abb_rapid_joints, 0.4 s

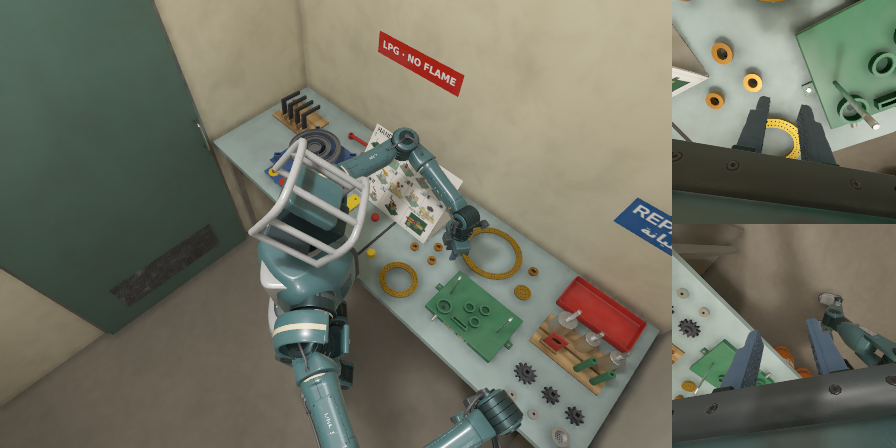R joints 118 71 -101 102 -78 103 103, 415 -380 1173, 0 0 -100, -95 -33 0, 46. L joints 98 37 -110 94 -85 74 62, 492 169 1002, 2 0 -100, 11 -99 0, 30. Torso joints 480. Base. Camera 132 -491 2153, -3 56 -83, 100 3 -2
T_ROB_R: MoveAbsJ [118.4,71.1,-101.3,102.4,-77.9,103.1,102.7], vmax, fine, tool0;
T_ROB_R: g_MoveTo 46.3;
T_ROB_L: MoveAbsJ [98.2,36.6,-109.6,94.1,-84.9,74.3,62.2], vmax, fine, tool0;
T_ROB_L: g_MoveTo 29.8;
Set_torso [480.3];
Set_base [0.0,0.0,0.0];

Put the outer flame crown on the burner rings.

T_ROB_R: MoveAbsJ [118.3,71.1,-101.3,102.4,-77.9,103.1,102.7], vmax, fine, tool0;
T_ROB_L: MoveAbsJ [98.2,36.6,-109.5,94.1,-85.0,74.2,62.2], vmax, fine, tool0;
Set_base [3.1,-3.5,-0.6];
